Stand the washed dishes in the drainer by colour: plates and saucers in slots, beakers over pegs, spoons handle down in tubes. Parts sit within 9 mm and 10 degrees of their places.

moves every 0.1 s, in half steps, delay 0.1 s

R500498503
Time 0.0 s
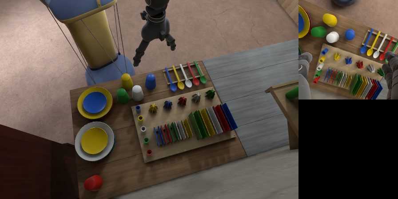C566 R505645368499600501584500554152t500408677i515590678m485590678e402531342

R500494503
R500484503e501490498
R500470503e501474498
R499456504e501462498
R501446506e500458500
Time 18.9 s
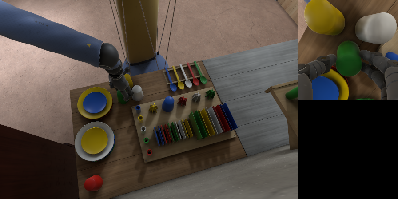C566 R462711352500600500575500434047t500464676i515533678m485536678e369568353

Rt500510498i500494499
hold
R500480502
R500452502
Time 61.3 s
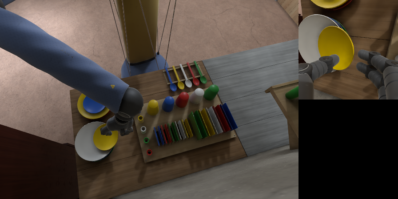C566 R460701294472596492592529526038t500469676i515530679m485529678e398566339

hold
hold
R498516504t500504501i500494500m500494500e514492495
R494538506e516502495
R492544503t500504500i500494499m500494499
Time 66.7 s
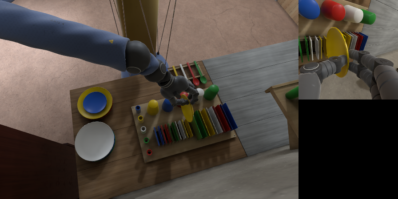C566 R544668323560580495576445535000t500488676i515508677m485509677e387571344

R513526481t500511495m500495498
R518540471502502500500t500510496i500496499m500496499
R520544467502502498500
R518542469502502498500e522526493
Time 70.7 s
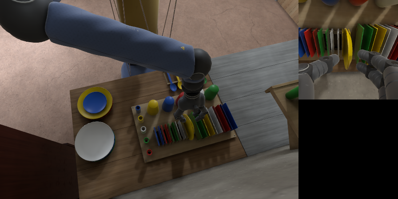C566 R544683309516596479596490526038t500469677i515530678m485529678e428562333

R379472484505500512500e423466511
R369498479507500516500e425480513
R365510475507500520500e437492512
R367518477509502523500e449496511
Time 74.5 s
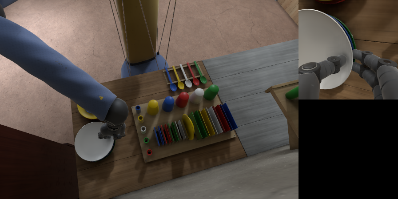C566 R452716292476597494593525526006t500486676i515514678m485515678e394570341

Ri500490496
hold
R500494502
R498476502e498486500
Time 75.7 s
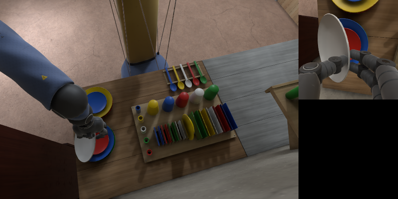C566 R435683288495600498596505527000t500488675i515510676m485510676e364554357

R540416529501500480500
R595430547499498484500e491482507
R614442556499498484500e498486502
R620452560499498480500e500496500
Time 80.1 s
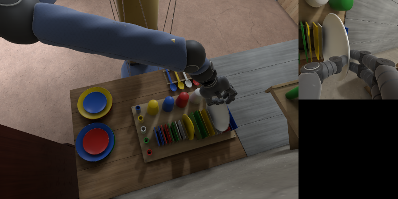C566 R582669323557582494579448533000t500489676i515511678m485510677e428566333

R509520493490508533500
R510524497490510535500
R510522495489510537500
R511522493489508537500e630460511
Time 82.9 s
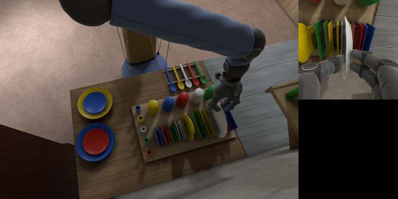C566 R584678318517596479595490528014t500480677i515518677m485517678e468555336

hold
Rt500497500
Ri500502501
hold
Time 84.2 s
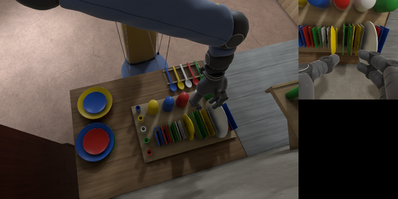C566 R554665314512597480596494527038t500469676i515530678m485530678e440544334

R372510471503502514500e420496505
R370512471503502516500e423496507
R370516469503502516500e433502508
R370518471505502518500e437504508
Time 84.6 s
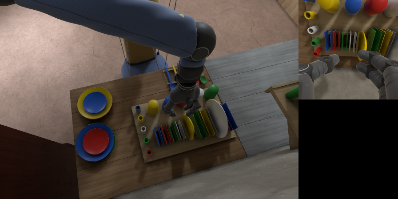C566 R526668307502598482596502527038t500469676i515530678m485530678e422542336

R370520471505502518500e443506508
R372518469503502518500e445502510
R372520469503502518500e449504511
R372520471503502518500e451506511
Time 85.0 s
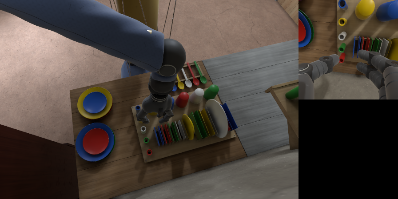C566 R498672300491598485596513526038t500469676i515530678m485530678e409542338

R372520471503502518500e451510511
R374524472503500518500e453512511
R372526471503500516500e457512511
R372526469503502516500
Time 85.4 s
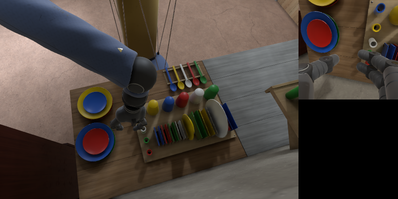C566 R470678293479597488594523526038t500469676i515530678m485530678e398544341

R374526472503502514500
R374528472501502512500e455522513
R374530472501500512500e455518515
R376532472501500510500e453522517
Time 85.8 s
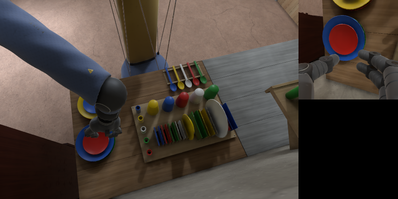C566 R443684287470595491592531525038t500469676i515530678m485530678e388547345

R379536474e447526520
R399536479e451534519
R429532485e459544515
R460522493e471544510
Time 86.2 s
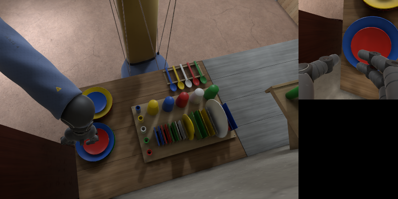C566 R419692281467594492591534525038t500469676i515530678m485530678e377553349

R486508499
hold
hold
hold
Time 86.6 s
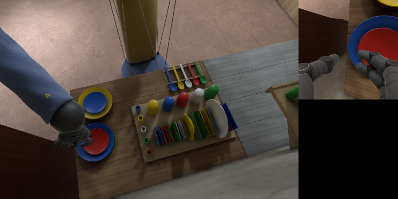C566 R416695280467594491591534525038t500469676i515530678m485530678e375555350

hold
R486520501
R470546500
R460568501e482564507
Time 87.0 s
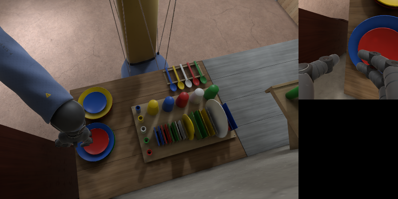C566 R414698280467594491591534525038t500469676i515530678m485530678e375558350

R460572503e484566505
R472562504e494550504
R492540503498500500500
R508524505
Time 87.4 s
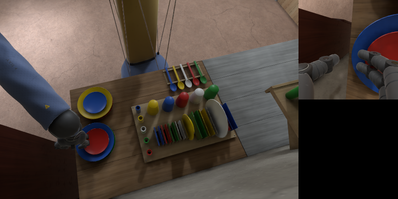C566 R407712279467594492591534525038t500469676i515530678m485530678e373568351

R514518507
R523510510
R533504512
R539498513
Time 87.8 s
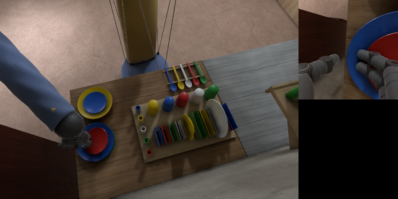C566 R411716281467594491591534525038t500469676i515530678m485530678e375570349

R541496515m500500501
R541496513
R539492513e525502488
R527476510e514490493
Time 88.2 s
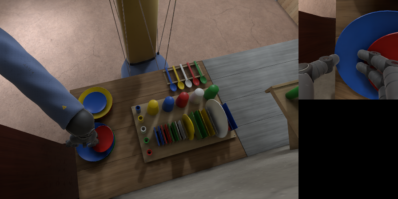C566 R419716283467594491591534525038t500469676i515530678m485529678e379571347

R522458507i500500499e506482496
R547460515e517486491
R584472526500500498500e541498481
R610478529500500496500i500500501e554500476
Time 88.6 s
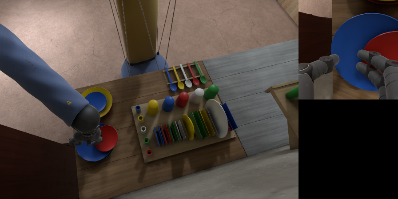C566 R427710285468594491591533525038t500469676i515529677m485530679e383567345

R614484532502500496500e568496471
R610486531502500496500e568494472
R600486529502500496500e562498476
R575490525e545504483
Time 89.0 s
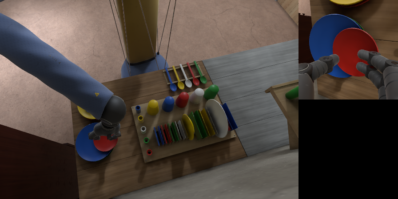C566 R450707291470595491592531525038t500469676i515530678m485530679e396565340

R551492517500500498500e533504490
R525494510
hold
hold
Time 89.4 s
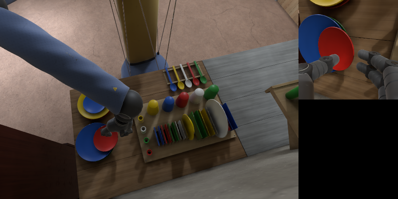C566 R459706294471595492592530526038t500469676i515529679m485530679e401565339

hold
R496516502t500505500i500494499m500494499
R492536499
R488544499i500494499m500494499
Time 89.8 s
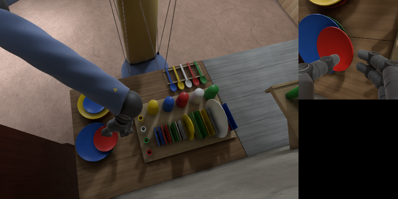C566 R459710294471595492592530526031t500472676i515526678m485526678e401568339

R488536499t500505500i500495500m500495500
R494520502i500496500m500496500
R498504504500500498500t500505500i500496500m500496500
R502496504t500505500i500496500m500496500
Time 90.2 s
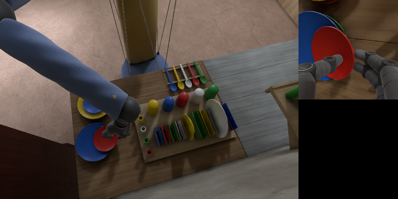C566 R457716293472596492592529526021t500477676i515521678m485521678e401571339

Rt500504500i500496500m500496500
Rt500504500i500496500m500496500
Rt500504500i500496500m500495500
Rt500504500i500496500
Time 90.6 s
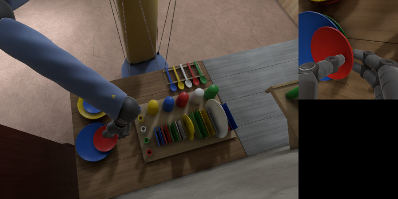C566 R457715294472596492592529526011t500483676i515516678m485516678e400571339

Rt500504500i500496500m500495500
Rt500504500i500496500m500495500
Rt500504500i500495500m500495500
Rt500501500i500499500m500499500
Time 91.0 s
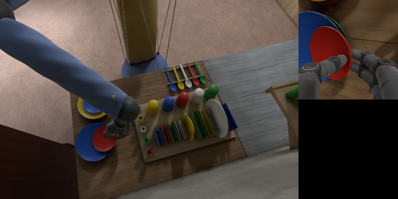C566 R457715294472596492592529526004t500486677i515512679m485512679e400571339

Rt500505497i500497498m500496498
Rt500510495i500493496m500493496
Rt500514494i500490496m500490496
R500494502m500491496
R494476500502500494500t500512495
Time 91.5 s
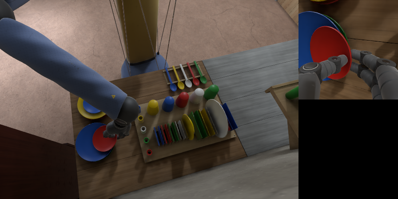C566 R457715294472596492592529526001t500488676i515511677m485511678e400571339

R488456499503500486500m500491496
R484442499503502480500e428472523
R488436501503500478500t500512495
R515426511504498474500
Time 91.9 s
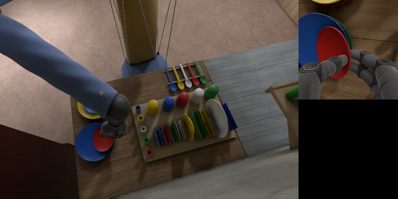C566 R455707293481598494595519526000t500488676i515510677m485509677e387565344

R545416523500496468500
R568416533499496460500
R578422539499494452500e410492550
R581430542499494448500
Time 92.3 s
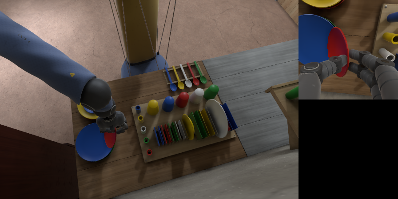C566 R465691298506600494596496529000t500488676i515509677m485509676e369561353

R582436540499494448500
R587442542500494446500
R595442542499494448500
R601442543499496456500
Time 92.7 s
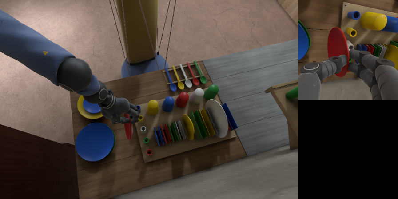C566 R484678306542591495586462533000t500488676i515509677m485509676e355565362

R607444541498496464500t500513494m500494498e492516505
R614454540499498478500e525502480
R610464533
R587486518
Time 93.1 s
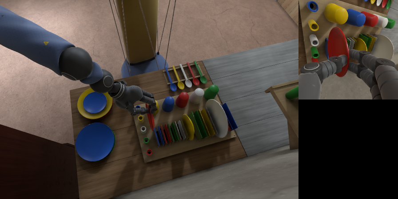C566 R506667314559581495577446535000t500488676i515509677m485509676e360566358

R556504506
R524508502
hold
hold
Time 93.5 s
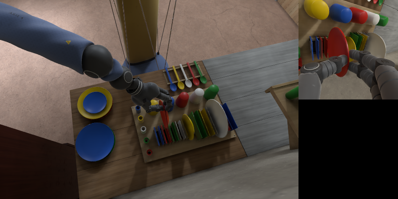C566 R516668315559580495576446535000t500488676i515509677m485509676e365567355

hold
R504498502
hold
R504498502
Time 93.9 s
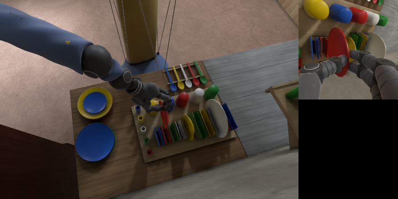C566 R516668315559580495576446535000t500488676i515509677m485509676e366568355

R504498502
hold
R502498502
hold
hold
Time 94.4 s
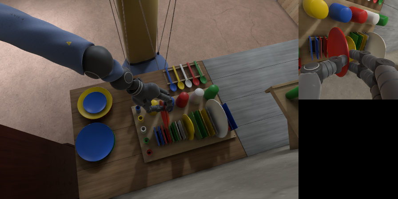C566 R517668315560580495576445535000t500488676i515509677m485509676e366568355

R509522485498498500500t500512494i500494498m500495499
R518546465t500511495i500495499m500496500
R521558457t500510495e540524477
R519554457498500502500i500496498m500496499
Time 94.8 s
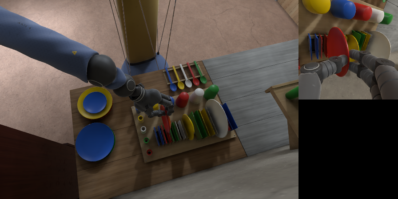C566 R519676309560580496576446536000t500488676i515510677m485510678e371571352

R512546471i500496498
R507536484t500509496
R501526490
R499520490498500502500m500496499
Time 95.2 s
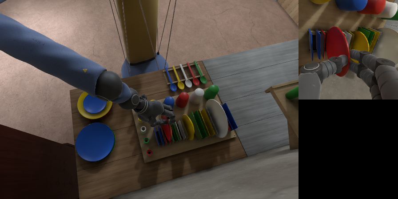C566 R521685303559580495576446536000t500489676i515510677m485510678e376575349

R501516492497502508500t500508496
R504514496495504516500i500496499
R508512499492508526500
R508512499492510532500e570472467
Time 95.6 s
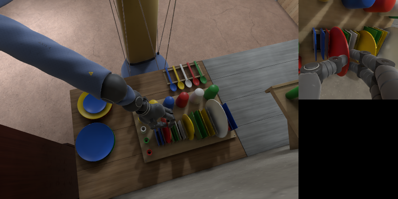C566 R521689301550586491582456536000t500488676i515510677m485510678e382574346

R510510499492510536500e583468463
R510510497490510535500
R510512499490510535500
R508510499490510533500
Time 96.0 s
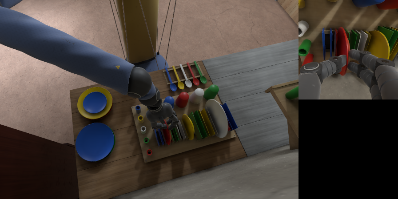C566 R522692300528594482592479532000t500488676i515510677m485510678e400569339

R508508499492506524500e578482477
R504506498497504514500e549490487
hold
R500500502
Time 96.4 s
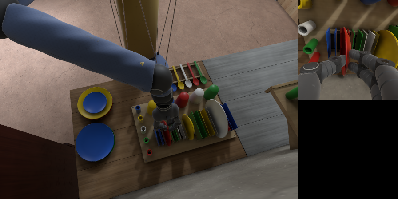C566 R523694299517596479595490529000t500487676i515510677m485510678e410566336

hold
hold
Rt500507497i500497500m500497499
Rt500502499i500499500m500499500
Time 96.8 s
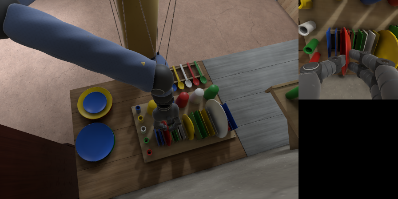C566 R523694299516596479595490529000t500487676i515510677m485510678e411566336

Rt500499500i500501500m500501500
Rt500498500i500502500m500502500
Rt500497500i500504500m500504500
Rt500496500i500505500m500505500
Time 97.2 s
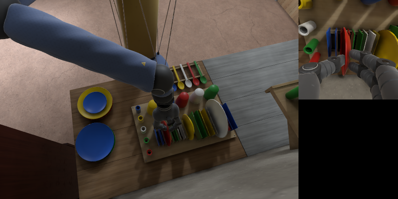C566 R523694299516596479595490529004t500485677i515512677m485512678e411566336

R502498504t500488500i500513501m500514500
Rt500486500i500516501m500516500
hold
Rm500507500
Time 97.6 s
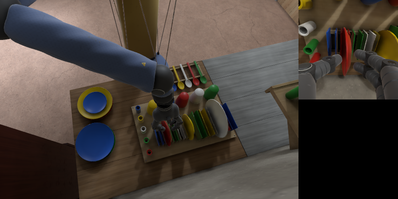C566 R523694299516596479595490529033t500471677i515527678m485527678e411566336

Rt500498500
hold
R500492504
R497472508
R489448511
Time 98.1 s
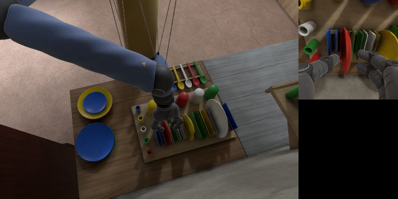C566 R522694300516596479595490529037t500469677i515529678m485529678e410565336

R467430510500500502500
R441430506502500504500e445460516
R410460496503500510500e449466517
R389494487507502516500e455484515
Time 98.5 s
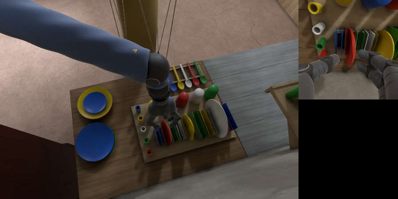C566 R513681301515597479595492529037t500469677i515529678m485529678e400557339

R383520484511502523500e471494510
R381530482510502527500e486500505
R385538484510504529500e500502500
R385540486510504529500
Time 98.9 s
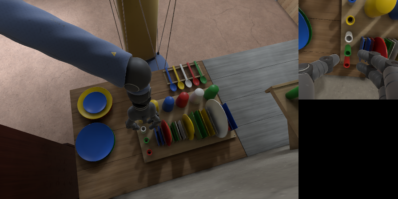C566 R488685297499599485596505528037t500469677i515529678m485529678e395556341

R387546486508504529500
R389550485508504525500
R395558487507502520500e496528500
R405560488505500514500e492530501
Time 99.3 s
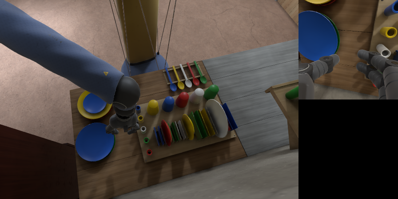C566 R464696293481598492595520526037t500469677i515529678m485529678e393560341

R432552494501500508500e494526502
R460540497e494526502
R486520501498500502500
hold
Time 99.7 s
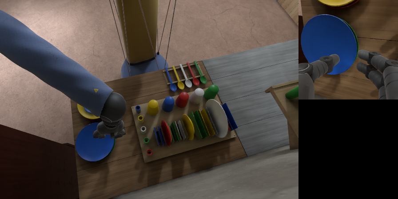C566 R451706292477597494594524526037t500469677i515529678m485529678e391563342

R502498502
hold
hold
hold
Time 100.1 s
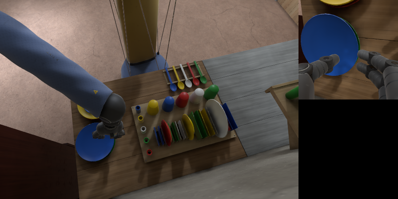C566 R450707291476597493593525526037t500469677i515529678m485529678e391564342

R500496504
hold
R500494504
hold
hold
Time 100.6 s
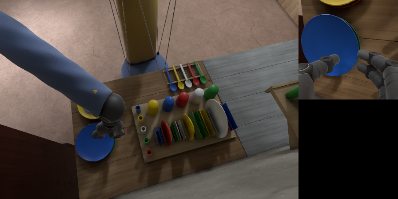C566 R450706292476597493593525526037t500469677i515529678m485529678e391563342

hold
R510518505t500505500i500495500m500495500
R516538507
R513550509t500505500i500495500
R506548506t500505500i500495500m500495500
